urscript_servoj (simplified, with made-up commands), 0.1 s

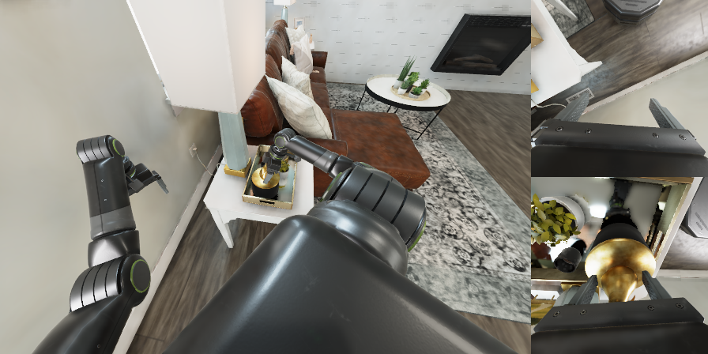R joints 2 53 94 65 -78 -37, 459 -469 751, 26 22 -94, -64 77 0, 80. L joints 58 -20 60 -5 -116 26, 598 -47 872, 0 0 -100, 0 100 0, 110. Torso joints 646. Camera 107 -62 1354, 43 -49 -76, -75 -66 0
right: servoj([0.0375, 0.9326, 1.6458, 1.1365, -1.3672, -0.6437])
right: rq_move(69)
left: servoj([1.0200, -0.3429, 1.0436, -0.0865, -2.0161, 0.4613])
left: rq_move(0)
set_torso([0.646])

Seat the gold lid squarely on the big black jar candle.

right: servoj([0.0265, 0.9722, 1.6689, 1.1715, -1.3635, -0.6258])
left: servoj([1.0191, -0.3433, 1.0446, -0.0872, -2.0164, 0.4611])
